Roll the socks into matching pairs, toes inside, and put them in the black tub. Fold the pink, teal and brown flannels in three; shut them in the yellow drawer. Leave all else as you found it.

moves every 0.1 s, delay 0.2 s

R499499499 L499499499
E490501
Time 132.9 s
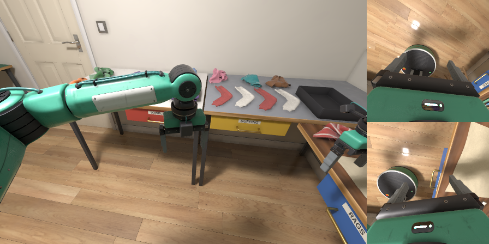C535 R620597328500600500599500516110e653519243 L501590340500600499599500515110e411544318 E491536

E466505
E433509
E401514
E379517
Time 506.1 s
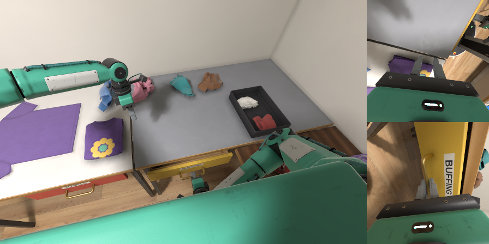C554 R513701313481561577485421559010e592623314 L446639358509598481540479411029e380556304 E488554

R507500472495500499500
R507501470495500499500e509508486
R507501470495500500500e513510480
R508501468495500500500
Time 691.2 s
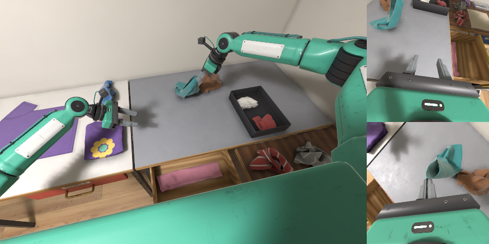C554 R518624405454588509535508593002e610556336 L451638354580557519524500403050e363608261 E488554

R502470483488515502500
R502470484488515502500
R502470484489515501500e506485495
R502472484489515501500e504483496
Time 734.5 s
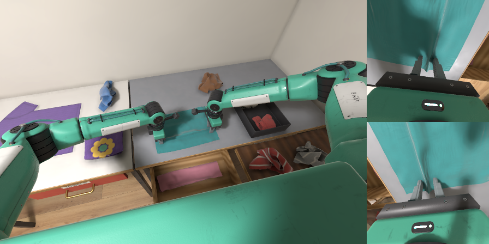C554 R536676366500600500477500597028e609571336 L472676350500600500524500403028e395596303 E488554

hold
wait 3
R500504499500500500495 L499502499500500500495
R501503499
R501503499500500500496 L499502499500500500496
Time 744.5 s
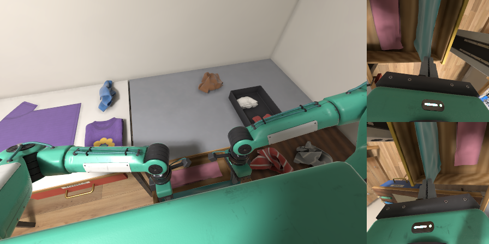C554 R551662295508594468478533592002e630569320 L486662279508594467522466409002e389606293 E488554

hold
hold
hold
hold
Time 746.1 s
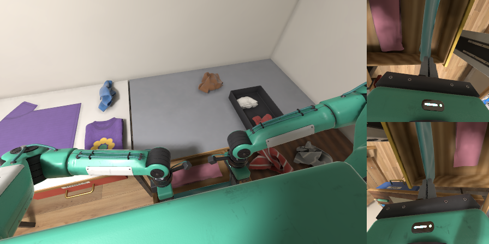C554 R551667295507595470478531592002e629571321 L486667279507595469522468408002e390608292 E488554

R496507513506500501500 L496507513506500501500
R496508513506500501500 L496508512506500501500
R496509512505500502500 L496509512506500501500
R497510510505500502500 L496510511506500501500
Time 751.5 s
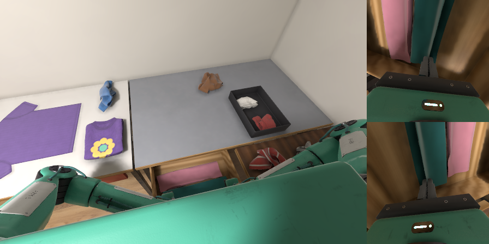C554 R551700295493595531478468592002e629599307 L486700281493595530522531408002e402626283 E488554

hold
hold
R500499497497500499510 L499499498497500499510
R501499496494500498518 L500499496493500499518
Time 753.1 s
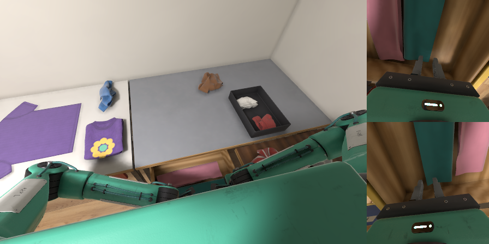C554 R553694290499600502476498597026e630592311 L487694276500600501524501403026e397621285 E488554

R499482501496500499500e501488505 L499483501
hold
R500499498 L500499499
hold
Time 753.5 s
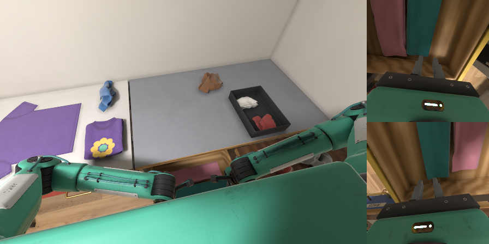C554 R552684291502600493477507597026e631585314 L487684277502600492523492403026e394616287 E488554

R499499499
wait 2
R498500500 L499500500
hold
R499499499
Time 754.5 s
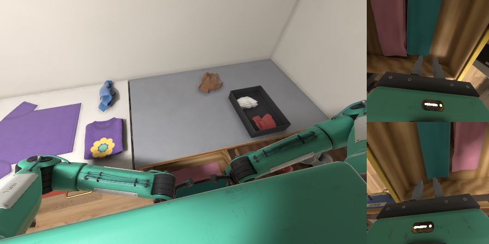C554 R552684291502600493477508597026e630585314 L487684277502600492523492403026e394616288 E488554

R494472520 L493473521501500500500e493479513
R494474521 L492475520
R494475522 L492476520502500500500
R494476524500500500497 L492477521502500501497
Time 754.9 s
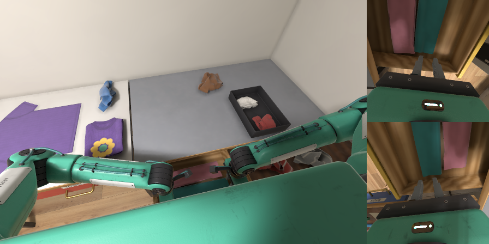C554 R550675298501600493477507597026e632580315 L484675284502600493523492403026e392611291 E488554

R494479525 L491478522
R494481527 L490480522501500500500
R494483529502500501500 L489481523502500497500
R494484532504500503500 L488482523503500494503
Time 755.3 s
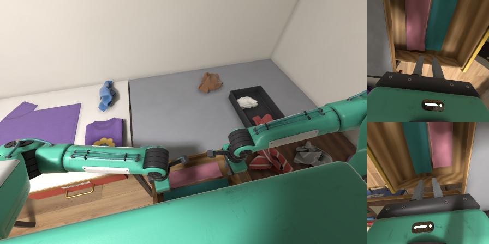C554 R548667308502600493477508597023e632573317 L482667293501600494523494403023e388604294 E488554

R496484534505500504500e502486500 L487483523504500492500
R497484537506500504500 L486483525504500492500
R499486539506500503500 L484484526504500492500
R500487540506500503500 L483485526503500492500
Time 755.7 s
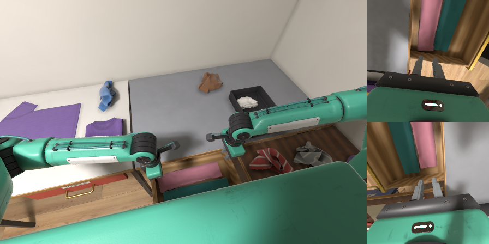C554 R546659324497600498476501597023e633568318 L476659304510599499523497403026e380597292 E488554

R500488542506500504500 L484486525503500492500
R500490542505500504500 L485487524504500492504
R499492542505500504500 L486488523504500492500
R498495541506500504500e495495506 L487489522504499492500
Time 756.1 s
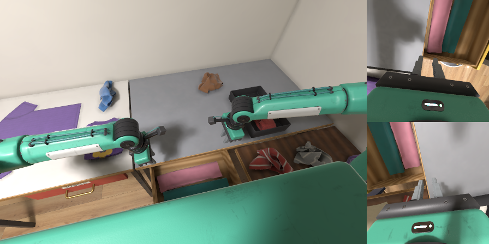C554 R546655339493600505476493597023e634564317 L470653315520598503523498403026e370591286 E488554

R498497540506499504500 L489489520503500491500
R498498539505499505500 L490490519503500490505
R498498539505499506500 L490491519503500490500
R498498539505499506500 L491490518503500489500e489495488
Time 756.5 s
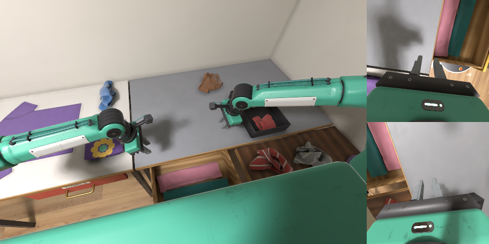C554 R546653360486598514476483596023e633562318 L464648326534594508523500403035e364588280 E488554

R498499539505499505500 L491491518503500489500
R497500540506498505500e491501509 L491491518503500489505
R497500539505498505500 L491491517502500490500
R498500539505499506500 L492492516502500490500
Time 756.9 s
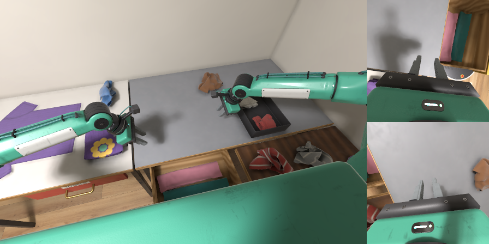C554 R545652375479596519477476594023e631563320 L461644333547588512524501403035e359586274 E488554

R498501539505499506500 L493492515503500489500
R498502539505499505500 L493492515503500489505
R497502540505499505500 L493493515503500490500
R497504540505499506500e483509512 L493494515503500490500
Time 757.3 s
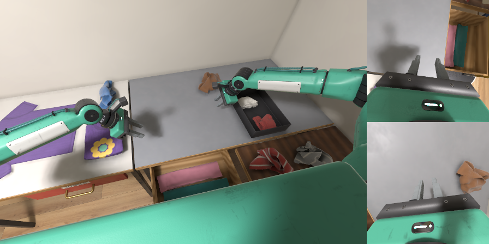C554 R544653395469592526477467591023e627565324 L457641342561577515524500403045e357587270 E488554

R497505540506499506500 L494495513502500489500
R498505540506499505500 L495494513503500489505
R498507539505498505500 L496495512503500489500
R497507536505498505500 L497496510503500490500
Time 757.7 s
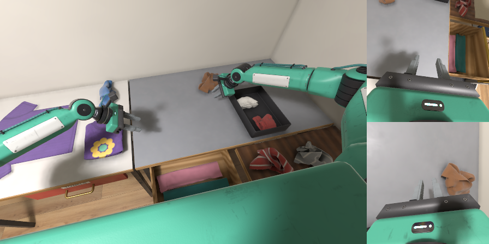C554 R543656413462587532478458588023e620569328 L454638348573566518524500403050e356590267 E488554

R498505522503500504500 L498498506502500494500
hold
R500498499501500500500
R500498498
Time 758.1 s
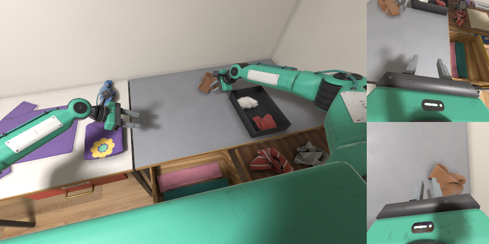C554 R543659425456583535480453586023e613577332 L453637352580557520524501403050e358594264 E488554

hold
hold
hold
L501499499
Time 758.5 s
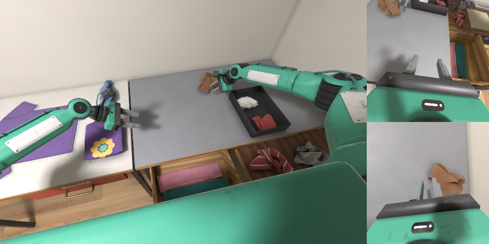C554 R542659425456582536479452585023e613577332 L453637352580557520524501403050e357595265 E488554

hold
L501498498
hold
L500499499
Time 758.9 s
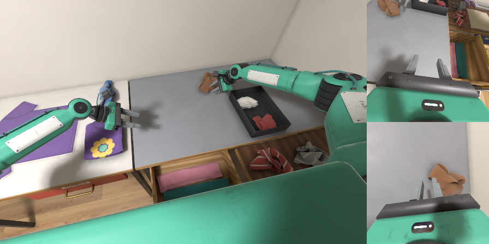C554 R542659425456582536479452585023e613577332 L454637352580557520524501403050e357595265 E488554

hold
R500499500498503501500
R500501502494510503500
R500502504492514505500
R500504504492515506500e489501506
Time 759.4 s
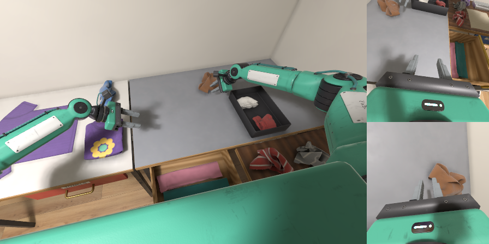C554 R543659425456583535481453586023e612577332 L454637352580557520524501403050e357595265 E488554

R500504504492515506500
R501504504492515506500
R500505502491515506503
R500505503491516505500
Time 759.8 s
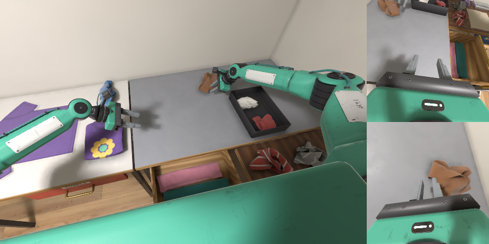C554 R543661428457583535504463593023e609578334 L454638352580557520524501403050e358595265 E488554

R500505503491516505500
R500505502491515505500
R500506501492515506500
R499506501492515506500
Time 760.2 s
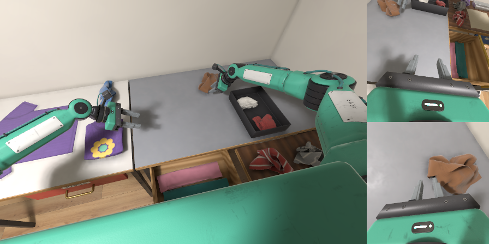C554 R543664429458584533529477593026e606579335 L454638352580557520524501403050e358595265 E488554

R500506501492515505500
R499506501491515505500e488503504
R500507500493512504500e489504504
R499507500e490506503
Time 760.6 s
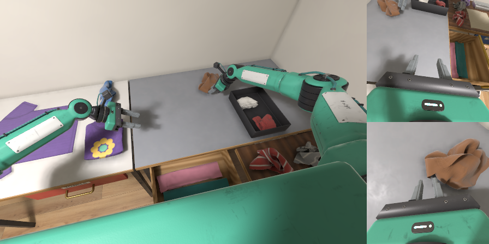C554 R542667430458585532550492586026e603581336 L454638352580557520524501403050e357595265 E488554

R499508500e490508502
R499509499e490509501
R499507499e491508501
Re494505501
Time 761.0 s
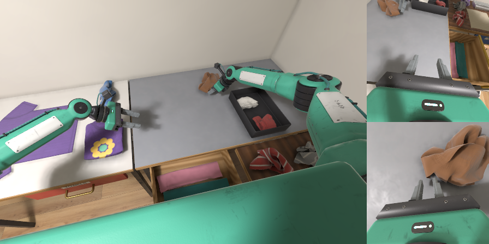C554 R542670431459586531559499580026e600582337 L454637352580557520524501403050e357595265 E488554

hold
hold
hold
hold
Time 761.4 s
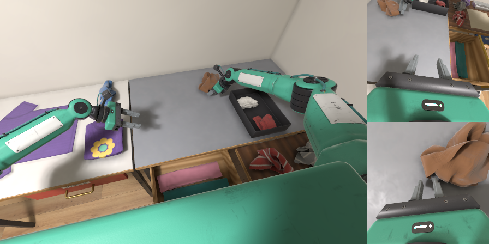C554 R542672431459586531559499581026e599584337 L454637352580557520524501403050e357595265 E488554

hold
R501498498
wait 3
R498501501
R495503503
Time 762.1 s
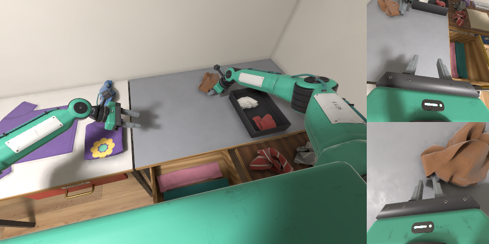C554 R542672431459586531559499581026e600584337 L454637352580557520524501403050e357595265 E488554

R493502504
R494500504
R496499503
R496499501500500501495
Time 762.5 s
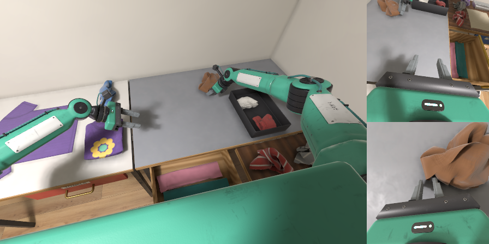C554 R540673432459586531559499581026e596585337 L454637352580557520524501403050e357595265 E488554

R497499500
hold
R499498499
R500498499500500500496
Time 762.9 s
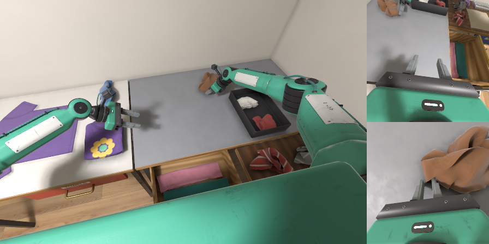C554 R539674434458585531559500581021e594586338 L454637352580557520524501403050e357595265 E488554

R500498499
R499498499
R499498499500500500495
hold
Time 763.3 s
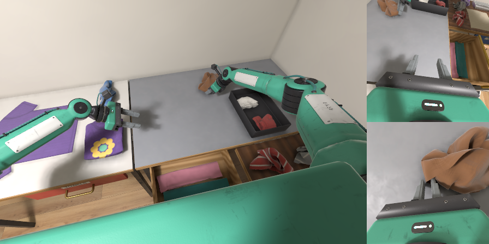C554 R539673434458585531559500581017e594586338 L454637352580557520524501403050e358595265 E488554

R500499499
R500499499501500500497
hold
R500499499500500500497
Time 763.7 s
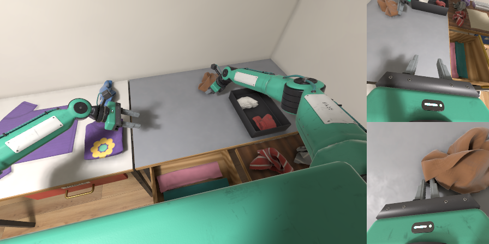C554 R538673434458585531559500581012e593586338 L454637352580557520524501403050e357595265 E488554

hold
R500499499500500500504
R500498499
R500498498500500500497
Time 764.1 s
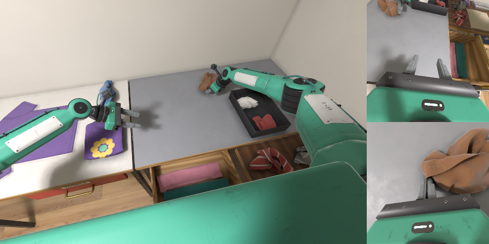C554 R538674434458585531559500581002e593586338 L454637352580557520524501403050e357595265 E488554

hold
hold
R500499499500500500504
hold
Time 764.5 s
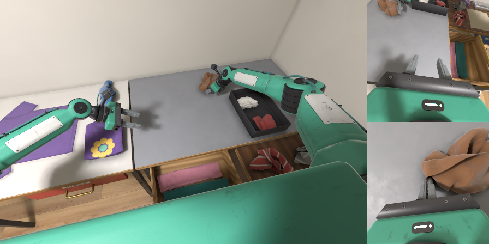C554 R538673434458585531559500581002e593586338 L454637352580557520524501403050e357595265 E488554

hold
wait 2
R500490497500499499500
R500480496500498498500
R501475495500497497500e507482503
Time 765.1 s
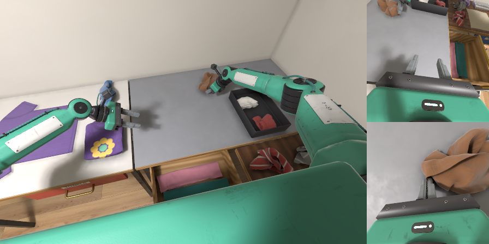C554 R538674434458585531559500581002e593586338 L454637352580557520524501403050e358595265 E488554

R500474494500497498500e507481503
R500473493500497498500
R500473492500497498500
R500471490500495497500
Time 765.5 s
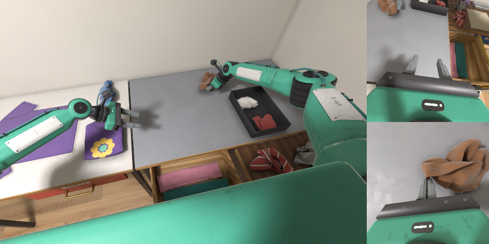C554 R538666433460586530557498582002e598579339 L454637352580557520524501403050e357595264 E488554

R499469488501493495500
R498467485500493494500
R496466483500493495500e508476500
R496465482500493495500
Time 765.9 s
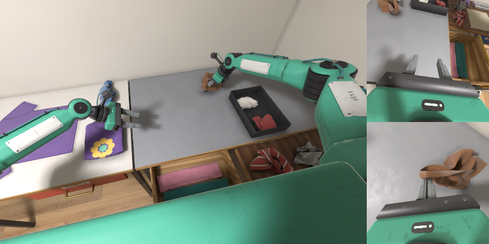C554 R538653429462588528550495586002e604571338 L454637352580557520524501403050e357595264 E488554

R496464480500492495500
R496464480500492495500
R495465480500492495500
R495465480500493494500e504479498 Le501501501
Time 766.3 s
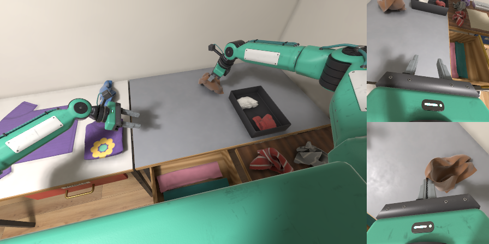C554 R537638422466591524540491591002e609560337 L454637352580557520524501403050e358595265 E488554

R494465479500493494500e503479498
R493465478500492495500e502479498
R493466476500492495500
R493465476500492494500
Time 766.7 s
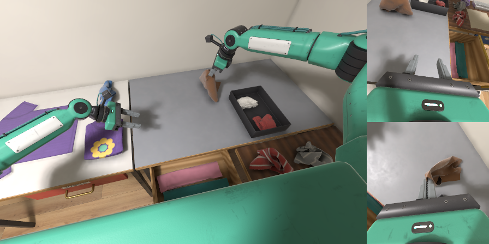C554 R534623414471593521529487595002e613551335 L454638352580557520524501403050e357595265 E488554

R492465476500492494500
R492466476500492495500
R493468477500492495500e497481499
R493469479500493495500
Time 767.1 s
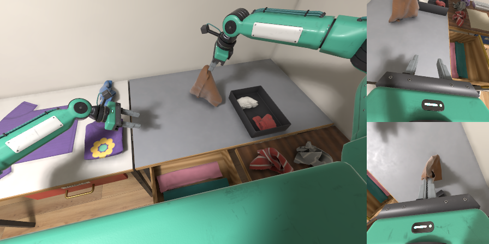C554 R531608404477596518517485597002e614542333 L454637352580557520524501403050e357595265 E488554

R493471479500493494500
R494473480500493495500
R494473481500494496500
R495474481500495497500
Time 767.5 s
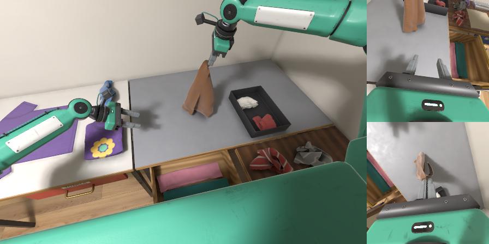C554 R528596395482597516505484599002e614535332 L454637352580557520524501403050e358595265 E488554

R495474482500495497500
R495475482500495496500e494484499
R495477483500495496500
R495479484500495496500
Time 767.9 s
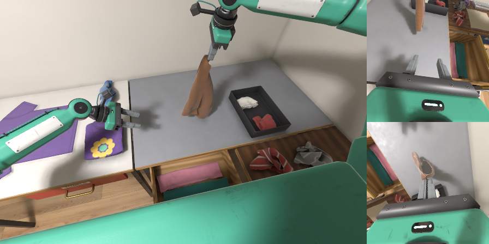C554 R526585388486598515496484599002e614530331 L454637352580557520524501403050e358595265 E488554

R495481485500495497500
R496483488500495497500
R497486490500495497500
R498488491500497497500
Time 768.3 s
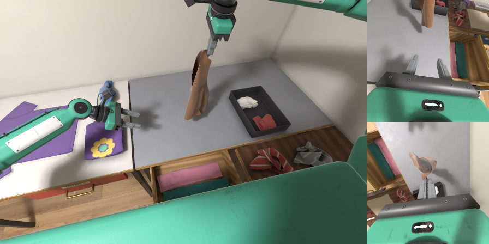C554 R523576381491598515488484598002e612524330 L454637352580557520524501403050e358595265 E488554

R498490492500498498500
R499492492500498499500
R499492493500498499500
R499492494500498499500
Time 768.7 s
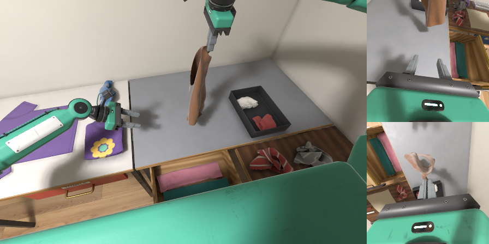C554 R522571378494599514483485597002e610521330 L454637352580557520524501403050e358595265 E488554

R498493495
R499495495500499499500
R499495496500498499500
R499496497500498499500
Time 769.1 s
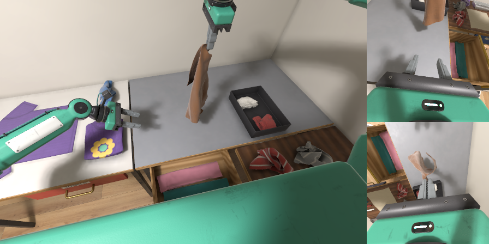C554 R522568376495599514480485597002e610520330 L454637352580557520524501403050e358595265 E488554

R500497497500499499500
hold
hold
hold
